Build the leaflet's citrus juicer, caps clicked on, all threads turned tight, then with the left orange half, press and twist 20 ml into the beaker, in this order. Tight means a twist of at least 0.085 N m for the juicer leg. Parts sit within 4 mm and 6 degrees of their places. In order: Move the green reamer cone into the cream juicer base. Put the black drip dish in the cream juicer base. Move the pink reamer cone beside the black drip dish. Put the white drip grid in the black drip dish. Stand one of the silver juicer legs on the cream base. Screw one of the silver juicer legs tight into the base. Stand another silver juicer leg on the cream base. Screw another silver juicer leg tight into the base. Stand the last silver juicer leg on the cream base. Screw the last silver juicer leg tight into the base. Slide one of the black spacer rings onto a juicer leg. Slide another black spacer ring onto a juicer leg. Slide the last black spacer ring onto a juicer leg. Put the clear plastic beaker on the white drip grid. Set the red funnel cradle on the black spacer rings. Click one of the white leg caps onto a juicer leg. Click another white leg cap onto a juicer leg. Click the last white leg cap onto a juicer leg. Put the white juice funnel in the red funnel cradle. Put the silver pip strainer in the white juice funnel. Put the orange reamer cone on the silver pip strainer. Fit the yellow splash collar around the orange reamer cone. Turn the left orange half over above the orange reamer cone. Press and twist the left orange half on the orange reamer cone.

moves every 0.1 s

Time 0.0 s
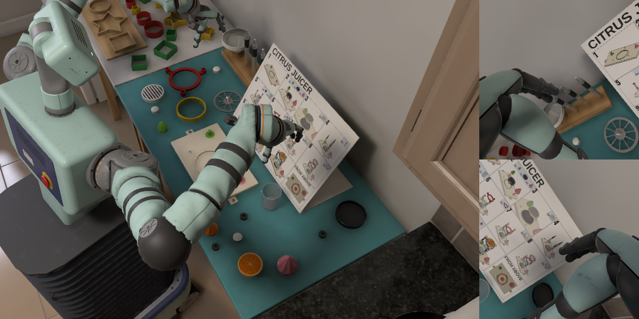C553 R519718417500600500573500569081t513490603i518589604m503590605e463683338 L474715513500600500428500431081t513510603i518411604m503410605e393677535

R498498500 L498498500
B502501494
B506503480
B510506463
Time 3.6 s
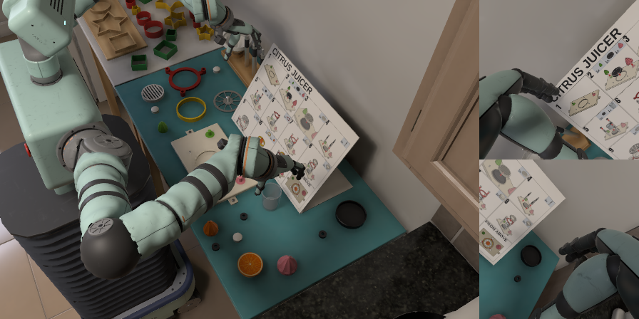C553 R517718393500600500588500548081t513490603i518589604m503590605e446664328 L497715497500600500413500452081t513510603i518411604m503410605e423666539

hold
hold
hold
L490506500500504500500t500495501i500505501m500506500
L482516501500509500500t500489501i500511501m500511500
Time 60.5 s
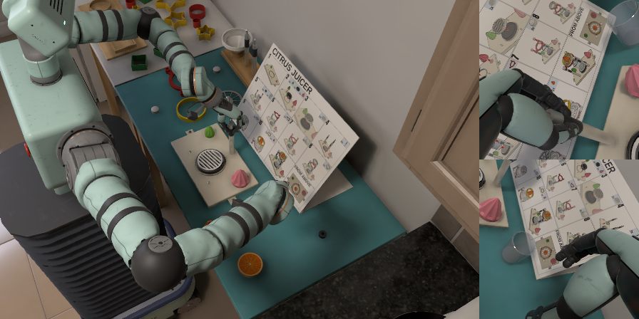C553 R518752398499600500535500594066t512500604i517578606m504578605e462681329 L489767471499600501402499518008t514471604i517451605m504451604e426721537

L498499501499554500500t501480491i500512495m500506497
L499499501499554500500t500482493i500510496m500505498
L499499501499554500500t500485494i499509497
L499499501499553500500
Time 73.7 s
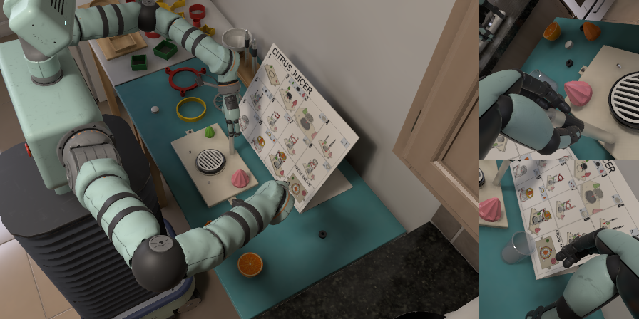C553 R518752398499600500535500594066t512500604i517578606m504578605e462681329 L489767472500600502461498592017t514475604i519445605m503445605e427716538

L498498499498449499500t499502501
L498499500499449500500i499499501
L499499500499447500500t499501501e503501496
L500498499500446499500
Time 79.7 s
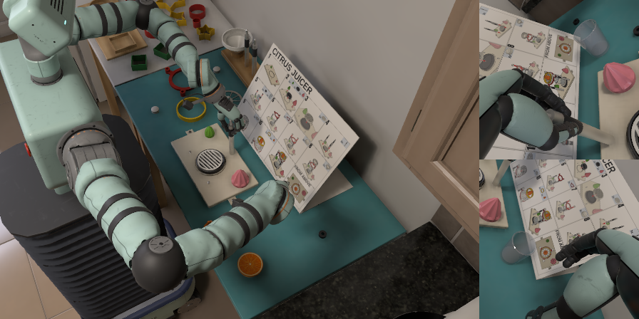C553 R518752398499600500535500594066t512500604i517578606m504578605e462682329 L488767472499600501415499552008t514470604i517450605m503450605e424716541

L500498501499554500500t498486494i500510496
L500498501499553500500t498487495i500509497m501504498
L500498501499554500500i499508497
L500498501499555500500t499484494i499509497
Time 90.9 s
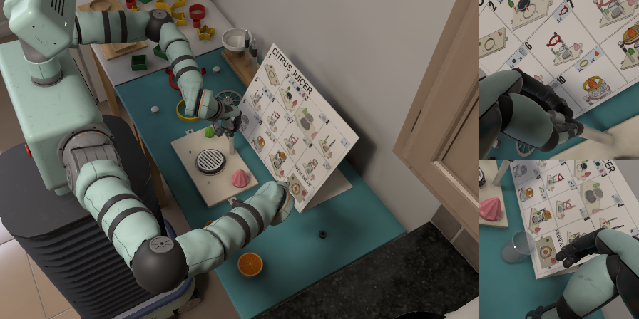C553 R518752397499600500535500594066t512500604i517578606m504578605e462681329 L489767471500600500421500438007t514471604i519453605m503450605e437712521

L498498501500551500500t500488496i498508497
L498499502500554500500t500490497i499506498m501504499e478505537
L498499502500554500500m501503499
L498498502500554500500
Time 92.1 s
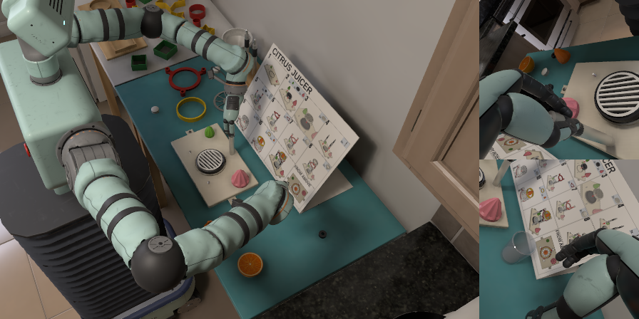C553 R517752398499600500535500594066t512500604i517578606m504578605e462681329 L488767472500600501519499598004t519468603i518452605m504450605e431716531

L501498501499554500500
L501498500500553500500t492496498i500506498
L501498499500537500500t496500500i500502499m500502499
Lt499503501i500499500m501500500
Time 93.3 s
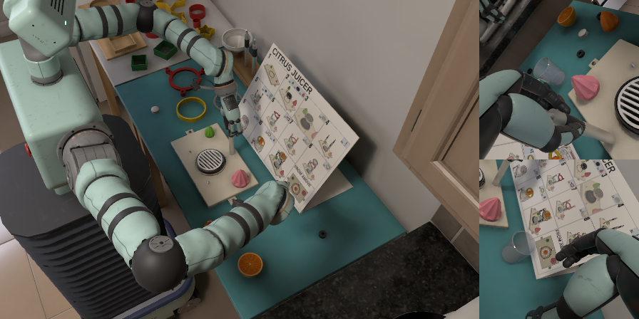C553 R518752398499600500535500594066t512500604i517578606m504578605e462681329 L489767472499600502445498584015t518473604i518446605m504446605e425718540

L498498499498447499500i500501500
L498498499499447499500t499500500i500499500
L499498500499446499500t496502500m500499500
L500498500500445499500t494502501i500500501m500501501
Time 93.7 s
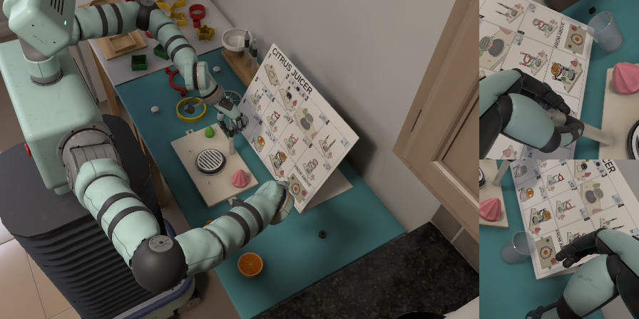C553 R518752398499600500535500594066t512500604i517578606m504578605e462681329 L488767472499600500402499518016t516474604i518446605m504445605e425717540

L500498500501446499500t495498501i500504501m500504501
L500498499501446499500i500505500
L500498499501446499500t499498499i500503499m500501499
L499498500501447499500t501491497i500506497m500503498e522491458
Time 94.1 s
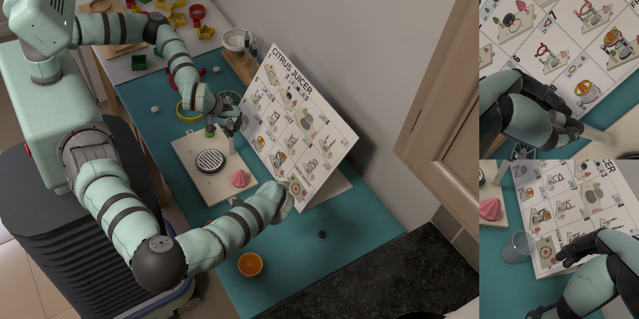C553 R518752398499600500535500594066t512500604i517578606m504578605e462681329 L489767471500600499419499441012t512473604i518449605m504448605e433718526

L499497500502464499500t502485495i499509497m500504498
L499497501502487500500t503479492i499513495m500507497
L498497501501515500500t505473487i499517492m500509496
L498498501500539500500t505475488i499516493
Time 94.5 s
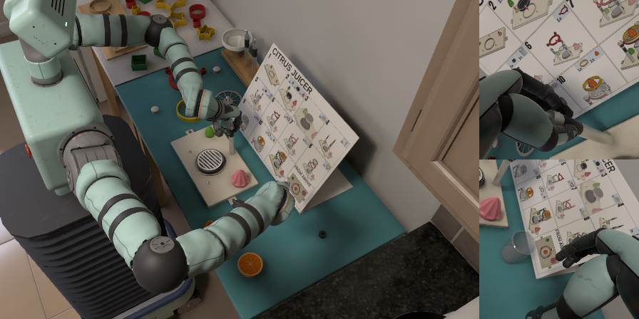C553 R518752397499600500535500594066t512500604i517578606m504578605e462681329 L489767471500600500421500438006t513470603i520454604m503450605e436716521

L498498502500550500500t504476489i498514494
L498498502500553500500t502479491i497511496
L499498502500554500500t499481492i498511495m501507497e480497534
L499498501500553499500t496485494i499510496m501505498
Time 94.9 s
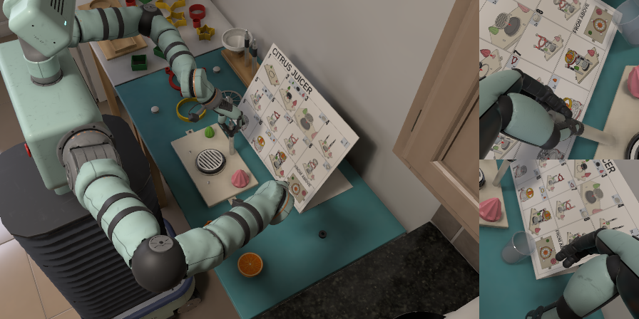C553 R518752398499600500535500594066t512500604i517578606m504578605e462681329 L489767471499600501401499512005t518469603i517452605m503452604e427718536

L499497501499536499500t494488496i500509497m501503499
Lt492491497i500507498
L499497502499503499500t491493497i499505498m501502499
Lt490495498i499503499m500501499
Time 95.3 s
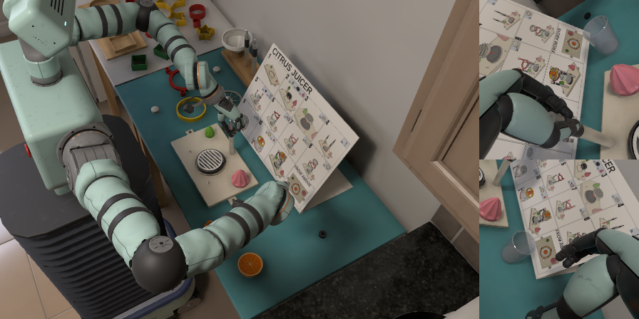C553 R518752397499600500535500594066t512500604i517578606m504578605e462681329 L489767471500600500406500533005t518469604i518453605m504451605e424718541

Lt491497498i500502499
Lt494497499m500502499
L499498503500501500500t498499500i500501500m500501500
Lt501500500i500499500m501500500
L499498503501488500500t500501500i500499500m500499500
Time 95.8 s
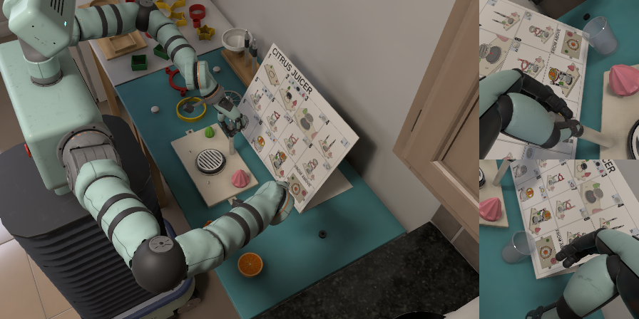C553 R518752397499600500535500594066t512500604i517578606m504578605e462681329 L489767471500600500406500534006t519470604i518452605m503450605e424718541

L499498502501472500500t499502500i500498500m500498500
L499498501500464500500t499502500i499498500m500498500
L499499501500463500500t499505500i499496500m500496500
L499499501496472499500t496508500i499492500m500494500
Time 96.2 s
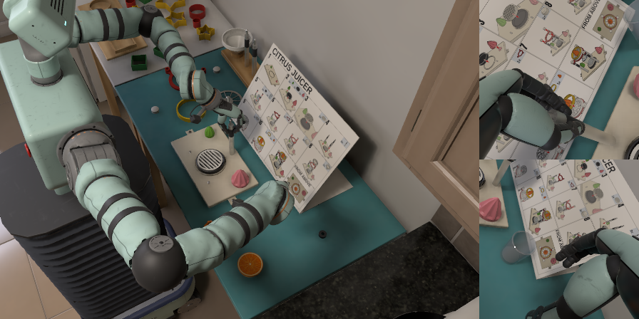C553 R518752398499600500535500594066t512500604i517578606m504578605e462681329 L489767472500600500401499486013t519473604i518448605m503447605e428719534

L499499501490485497500t495508500i500492500
L498500502486492495500t496505500i500495500
L498501503485494495500t497502500i500499500
L497501503485494495500
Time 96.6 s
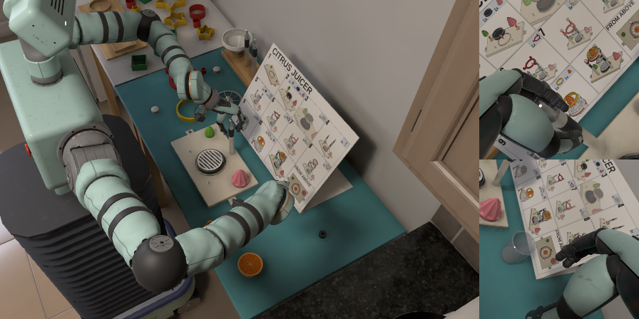C553 R518752398499600500535500594066t512500604i517578606m504578605e462681329 L489767472506598481405500469026t514480604i517441605m503442605e424724537

L498500502484494494500
L498500502484494494500e483514511
L498500502485494493500
L497500502485494493500
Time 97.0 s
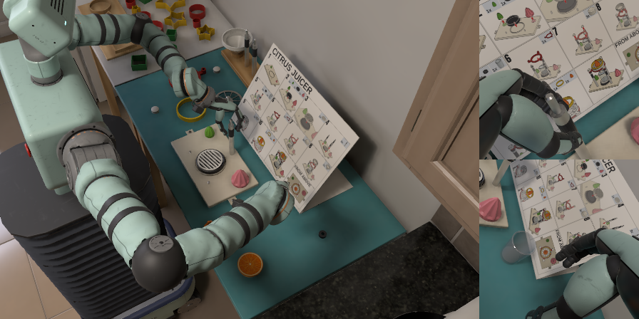C553 R518752398499600500535500594066t512500604i517578606m504578605e462681329 L489768472518590460408500460026t513480604i517442605m503442605e417731542

L497500503485493493500
L497500502485493492500
L497501502486494492500
L497500502486494491500
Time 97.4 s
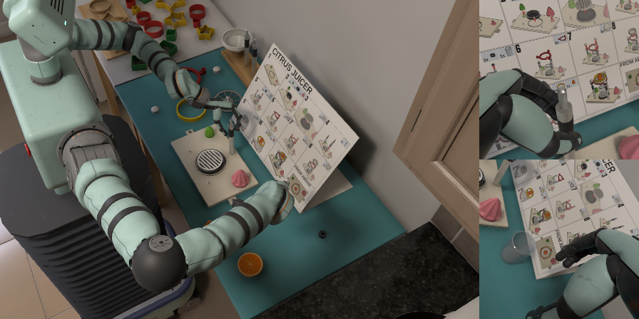C553 R518752398499600500535500594066t512500604i517578606m504578605e462681329 L489768472531577444413500451026t513480604i517442605m503442605e408740543

L497501501486494491500e478521498
L497501501486493491500
L497501501486493490500
L498501501486494490500
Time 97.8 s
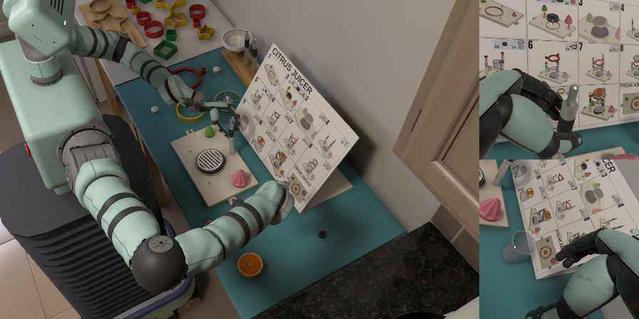C553 R518752398499600500535500594066t512500604i517578606m504578605e462681329 L488768472547558434418500443026t513480604i517442605m503442605e397750541

L497501501486494490500
L497501501487493489500e476524483
L497501501487493489500
L498501500488494489500
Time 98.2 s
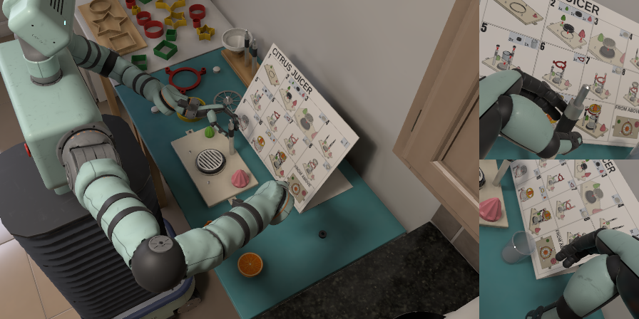C553 R518752398499600500535500594066t512500604i517578606m504578605e462681329 L488768472560536429424500435026t513480604i517442605m503442605e387761534

L498501500489494490500
L498500500493496494500
L498500500
hold
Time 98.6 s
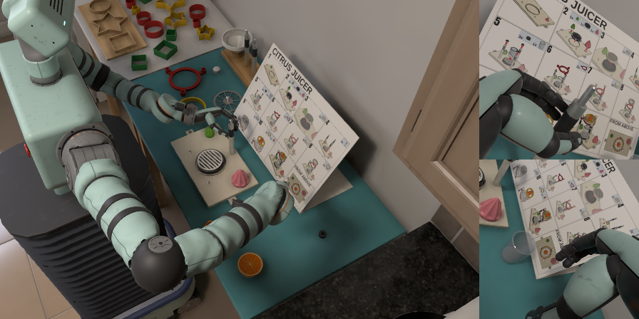C553 R518752397499600500535500594066t512500604i517578606m504578605e462681329 L488769472567523429428500431026t513480604i517442605m503442605e380767527

hold
L499498501499499499500t500499500i500501500m500501500
Lt500498500
Lt501488497i500507498m500503499
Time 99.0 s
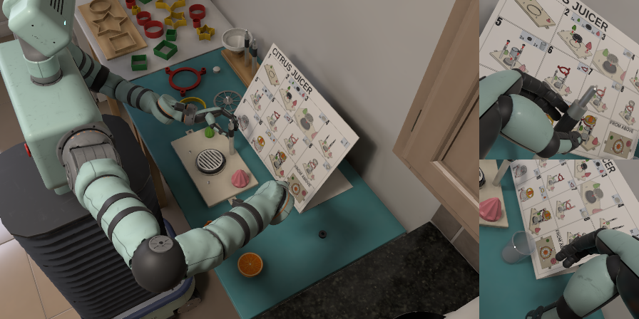C553 R518752398499600500535500594066t512500604i517578606m504578605e462681329 L488768473568522430428500430025t513479604i517442605m503442605e380767526

Lt500497500i500504500m500504500
Lt500498501i500503501
L499499501t499505502i500501501m500503501
Li500504500m500504500
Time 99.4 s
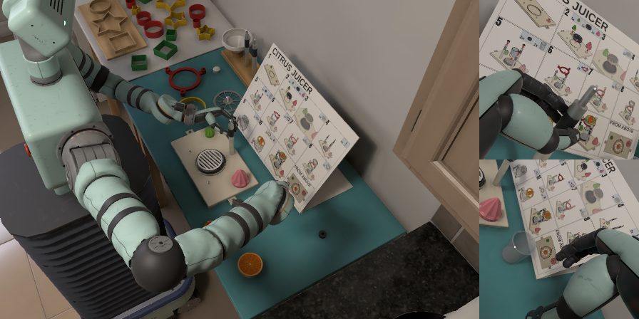C553 R518752398499600500535500594066t512500604i517578606m504578605e462681329 L488768473568522430428500430017t513477605i517447605m503447605e380767526

Lt500503500i500505500m500505500
Li500505500m500505500
Lt501492498i500503498m500501499
Lt502480494i500510495m500505497
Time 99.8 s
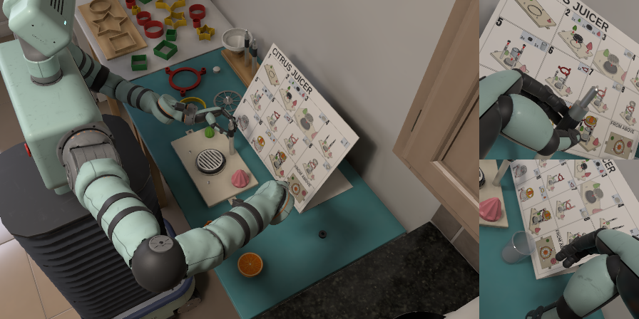C553 R518752398499600500535500594066t512500604i517578606m504578605e462681329 L488769473568522430428500430013t513475604i518450605m503449605e380767526

Lt503471488i499517492m500508495
Lt503471487i499519491m501510495
L498498501500501500500
L499499501500506500500
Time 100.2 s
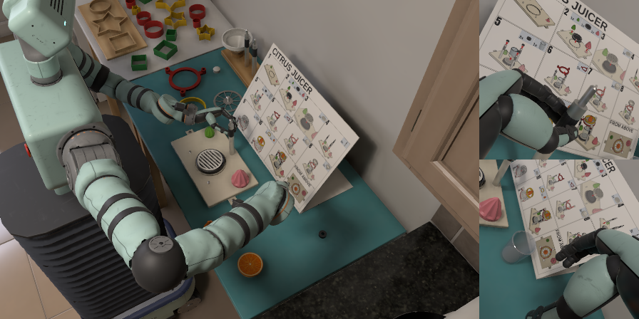C553 R518752397499600500535500594066t512500604i517578606m504578605e462681329 L488769473567522429427500432010t513473604i517451605m504450604e380767526

L499499502500512500500
L499498503500516500500
L500498503500517500500
L500498504500517500500
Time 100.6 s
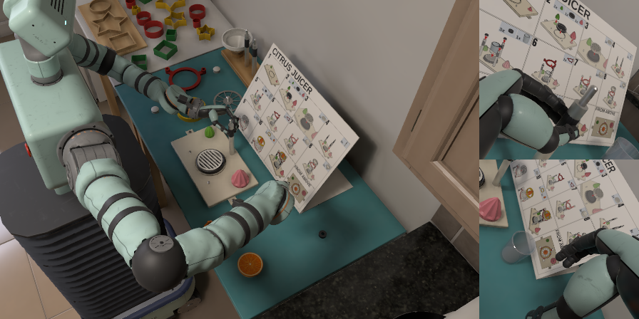C553 R518752398499600500535500594066t512500604i517578606m504578605e462681329 L489769473549522416413500450010t514473604i517451604m504450604e385759538

L499498504500517500500
L500498504500518500500
L500497504500518500500
L500497505500518500500m500508497
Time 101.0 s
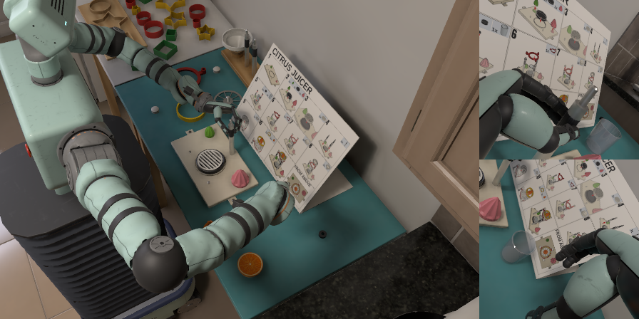C553 R518752397499600500535500594066t512500604i517578606m504578605e462681329 L489769473526522406403500474010t514473604i517451604m504451604e394747547

L500497505500518500500
L500497505500517500500
L501497506500517500500e522480501
L501497505501517500500
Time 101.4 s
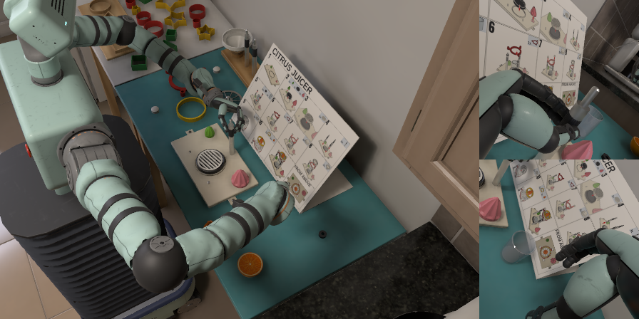C553 R518752397499600500535500594066t512500604i517578606m504578605e462681329 L489769474501522402400500499010t514473604i517451604m504451604e403738549

L501497505501515500500
L500497504500509500500
hold
Lt503472487i500521491m500510496
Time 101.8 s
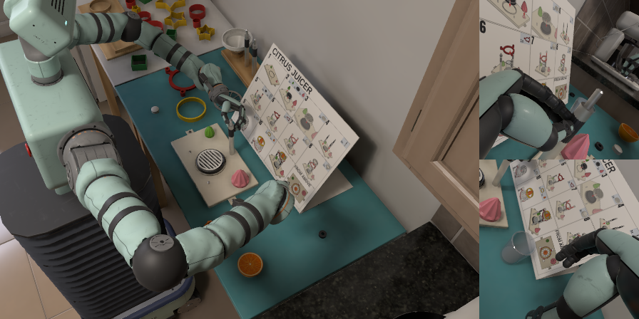C553 R518752398499600500535500594066t512500604i517578606m504578605e462681329 L489768475490522403400500510000t512466602i517453604m504453603e408733548

Lt503482492i500515494m500507497
Lt503487494i500512495m500503499
Lt502495498i500507497m500496501
Lt501508502i501495500m499490503
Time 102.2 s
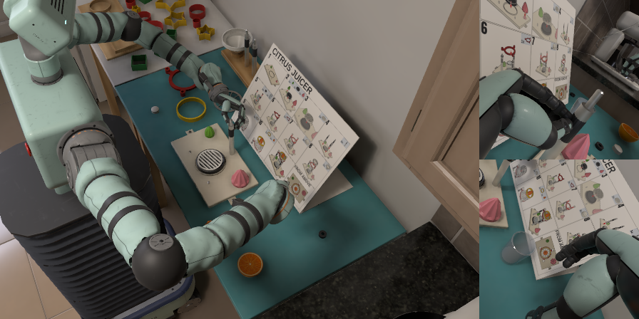C553 R518752398499600500535500594066t512500604i517578606m504578605e462681329 L489768476490522403400500510000t512463601i516454604m504455603e408733548

Lt501517503i501488501m499488502
Lt501519503i501486501m499487502
Lt500516502i501489501
Lt500506501i501496501
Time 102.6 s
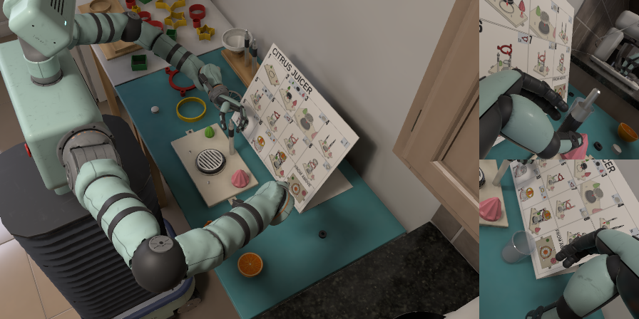C553 R518752397499600500535500594066t512500604i517578606m504578605e462681329 L489768474490522403401500510029t513482604i518440605m503441605e408733548

Lt500501500
L499498500501500500500t500498500i500501500
L498496498507498499500
L498494497512495499500
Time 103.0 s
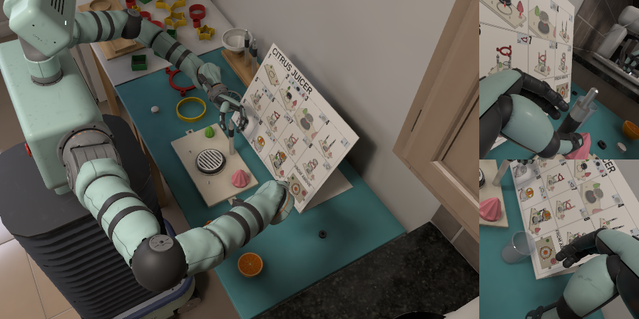C553 R518752398499600500535500594066t512500604i517578606m504578605e462681329 L489768474493529405400500508029t513481604i518440606m503440605e409732549

L498492496515494499500
L497491495516494499500
L497491496517493500500
L498491498517493500500
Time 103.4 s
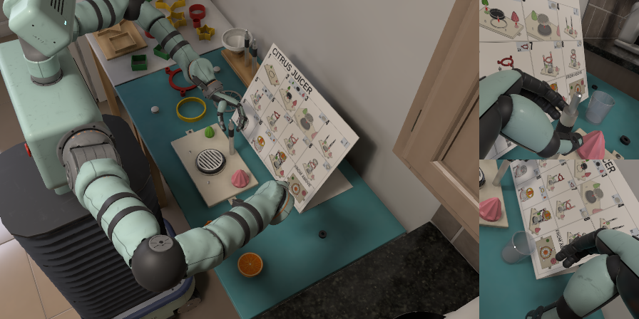C553 R518752398499600500535500594066t512500604i517578606m504578605e462681329 L489765472502551414400500497028t513481604i518440606m503440605e412717553

L499491499517494501500e519453496
Re499503499 L498492499517494501500e519455491
L498492498517494502500e519456487
L498491498517494502500e519458482
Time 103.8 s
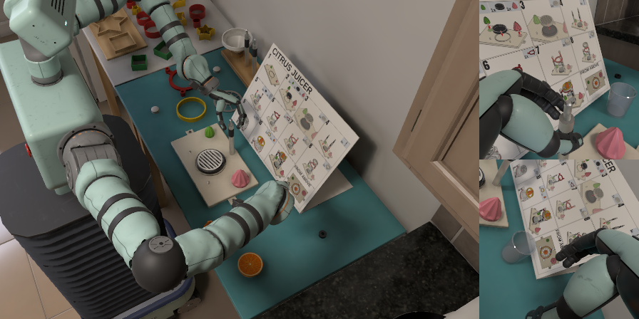C553 R518752398499600500535500594066t512500604i517578606m504578605e462682329 L489763472509571430401500488028t513481604i518440606m503440605e420698550

L498492498518494503500e518461479
L499492498517493503500e516465478
L499492497517493503500e517468473
L499492497517494504500e516466469
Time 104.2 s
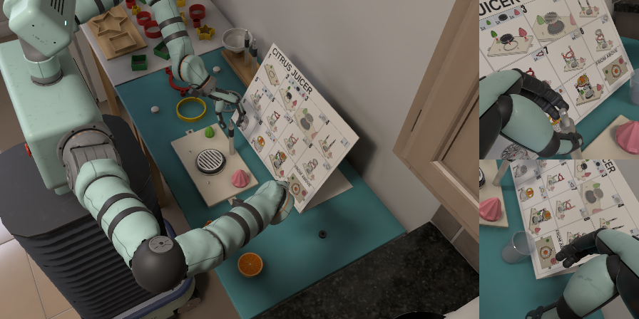C553 R518752398499600500535500594066t512500604i517578606m504578605e462682329 L489761472511587451403500477028t513481604i518440606m503440605e427683541

L498492497517494504500e515465464
L499492497517494504500
L499492496516494505500
L499492496516493506500
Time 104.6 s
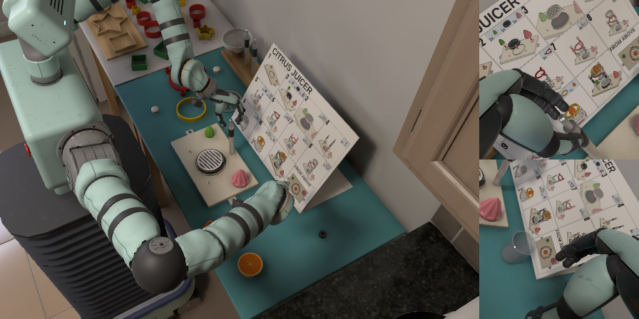C553 R518752398499600500535500594066t512500604i517578606m504578605e462682329 L489759472508597475405500468028t513481604i518440606m503440605e432669525

L500492497516493506500
L500492497516494506500
L500486497513495505500
L500478499509496504500
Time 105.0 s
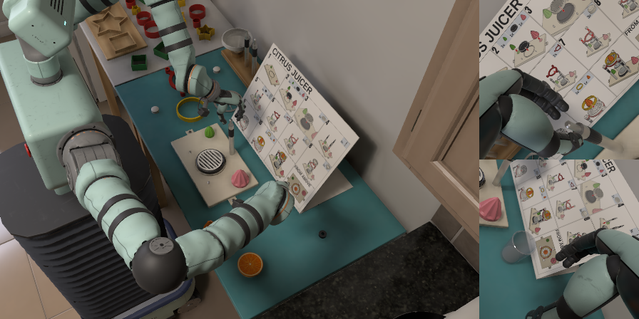C553 R518752397499600500535500594066t512500604i517578606m504578605e462682329 L489754472502600497408500460028t513481604i518440606m503440605e434659508

L500469509505499502500
L502464520502501500500
L506472534500503500500e484486526
L508483546500504500500
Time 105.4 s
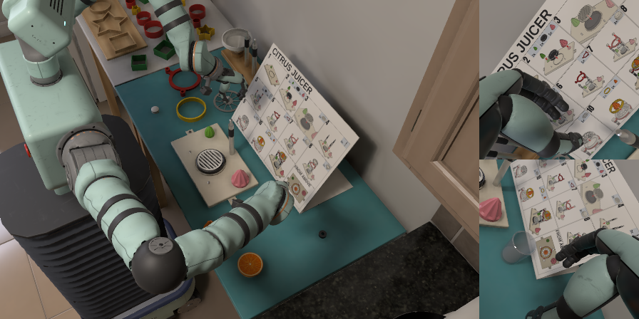C553 R517752397499600500535500594066t512500604i517578606m504578605e462681329 L491742483501600499407500462028t513481604i518440606m503440605e428651513

L509489550500504500500
L509492550500504500500
L510495551500504500500
L510497551500504500500
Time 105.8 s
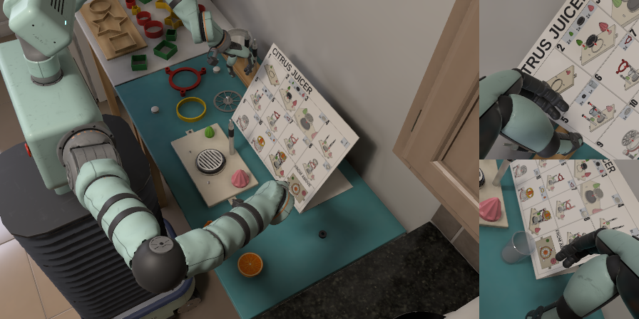C553 R518752398499600500535500594066t512500604i517578606m504578605e462682329 L496739506500600499405500468028t513481604i518440606m503440605e421653529

L509499551500505500500
L508501551501505499500
L509503551501504499500
L509505551500504500500
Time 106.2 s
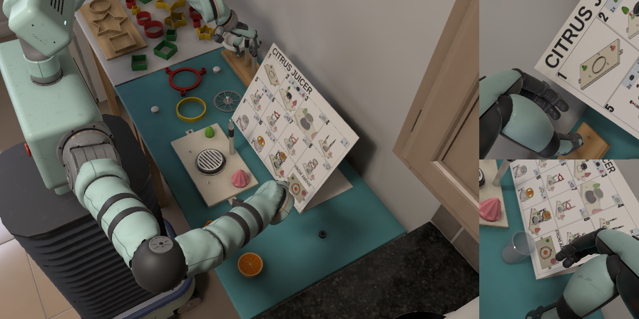C553 R518752398499600500535500594066t512500604i517578606m504578605e462682329 L501741528500600500403500475028t513481604i518440606m503440605e416660542

L509508550500504500500
L509510549500504499500
L509511549501505499500
L508511547501504499500
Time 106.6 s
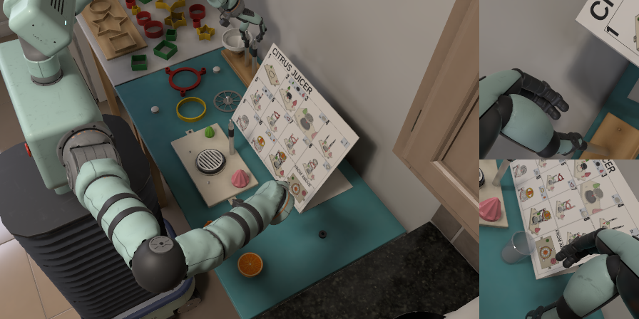C553 R518752398499600500535500594066t512500604i517578606m504578605e462682329 L505746550500600500402500481028t513481604i518440606m503440605e414672551

L506511537500503499500
L504510524500502499500
L501506512
hold
